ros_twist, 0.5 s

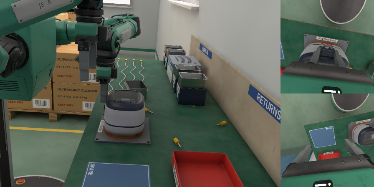R 391 -427 308, 0 0 -100, 0 100 0, 110. L 400 -132 129, -1 1 -100, -1 100 1, 43. Base. Camera 514 -1155 504, 2 94 -33, 100 0 7

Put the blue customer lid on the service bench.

right_twist: {linear: {x: 0.000, y: 0.000, z: 0.000}, angular: {x: 0.00, y: 0.00, z: 0.00}}
right_gripper: {position: 0.110}
left_twist: {linear: {x: 0.006, y: 0.003, z: 0.102}, angular: {x: 0.00, y: 0.00, z: 0.00}}
left_gripper: {position: 0.028}
cmd_vel: {linear: {x: 0.000, y: 0.000}, angular: {z: 0.000}}
